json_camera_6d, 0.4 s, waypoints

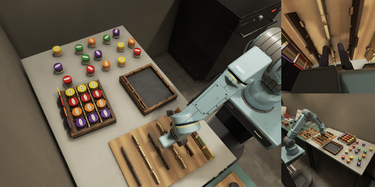R 136 201 844, -9 54 84, -87 36 -33, 23. Base. Camera 861, 9 -54 -84
{"arm": {"position": [0.136, 0.201, 0.844], "rotation": [0.477, 0.760, -0.441, -0.874, 0.357, -0.329], "gripper": 0.023}, "base": [0.000, 0.000, 0.000]}

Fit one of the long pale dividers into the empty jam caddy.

{"arm": {"position": [0.131, 0.216, 0.866], "rotation": [0.477, 0.760, -0.441, -0.874, 0.357, -0.330], "gripper": 0.023}, "base": [0.000, 0.000, 0.000]}
